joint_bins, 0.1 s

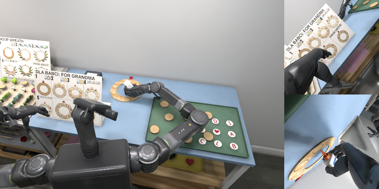R joints 102 62 -81 100 128 -39 -142, 634 -177 60, 87 42 -25, -49 80 -35, 38, tips 15 19 124, 20 72 125, 4 72 126, -12 72 122, -28 68 109. L joints 105 96 -41 130 120 -85 6, 340 309 146, 3 -3 -100, -79 61 -4, 96, tips 15 12 123, 21 -106 124, 4 -106 125, -13 -107 122, -28 -104 102. Torso joints 107. Base. Camera -246 -168 880, 70 -7 -71, -11 -99 -1

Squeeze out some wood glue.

128 127 128 128 127 128 129 60 128 128 128 128 128 128 128 128 128 128 128 128 128 128 128 128 128 128 128 128 128 128 255 128 128 128 128 128 128 128 128 128 128 128 128 128 128 128 128 128 128 128
